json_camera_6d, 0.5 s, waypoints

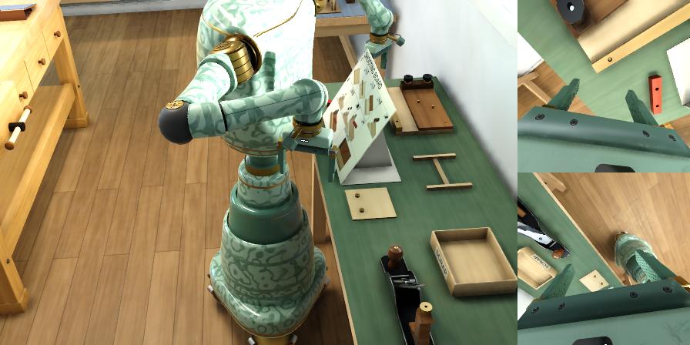R 116 -1 1439, 3 80 60, -95 -17 28, 110. L 451 -392 2278, 5 80 59, -68 46 -57, 84. Base. Camera 1157, -4 -80 -59
{"right": {"position": [0.116, -0.001, 1.439], "rotation": [-0.323, 0.575, -0.752, -0.946, -0.169, 0.277], "gripper": 0.110}, "left": {"position": [0.451, -0.392, 2.278], "rotation": [0.728, 0.379, -0.570, -0.684, 0.458, -0.568], "gripper": 0.084}, "base": [0.000, 0.000, 0.000]}

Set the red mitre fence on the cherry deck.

{"right": {"position": [0.116, -0.001, 1.439], "rotation": [-0.323, 0.575, -0.752, -0.946, -0.169, 0.277], "gripper": 0.110}, "left": {"position": [0.339, -0.360, 2.271], "rotation": [0.936, 0.174, -0.306, -0.349, 0.565, -0.748], "gripper": 0.084}, "base": [0.000, 0.000, 0.000]}
